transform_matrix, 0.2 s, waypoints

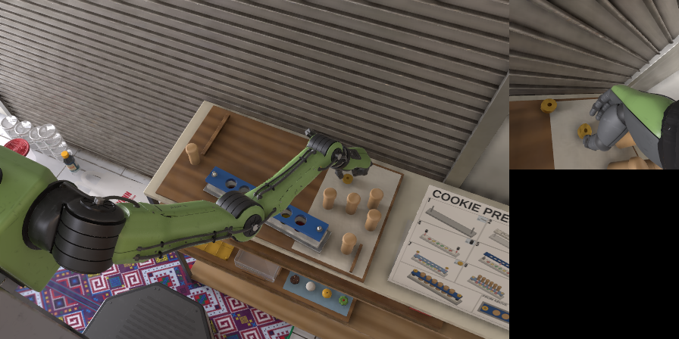R 649 -455 56, 0 0 -100, 75 -66 0, 38, tips 15 20 124, 23 74 125, 6 73 125, -10 40 66. Base. Camera -69 -581 1210, 45 27 -85, 46 -89 -4
matrix: 0.665 0.747 0.002 0.649 0.747 -0.665 0.002 -0.455 0.003 0.000 -1.000 0.056; gripper: 0.038; thumb: 0.015 0.020 0.124; index: 0.023 0.074 0.125; middle: 0.006 0.073 0.125; ring: -0.010 0.040 0.066
base: 0.000 0.000 0.000

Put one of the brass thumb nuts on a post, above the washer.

matrix: 0.665 0.747 0.001 0.649 0.747 -0.665 0.002 -0.455 0.002 0.000 -1.000 0.051; thumb: 0.015 0.021 0.124; index: 0.023 0.073 0.125; middle: 0.006 0.074 0.125
